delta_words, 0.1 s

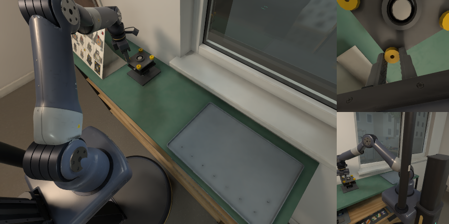R -268 569 695, 0 100 0, 48 0 -88, 23. Base. Camera 691, -6 86 51, 100 7 0

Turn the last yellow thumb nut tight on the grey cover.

R right 0 cw 10 open 15 B500500500
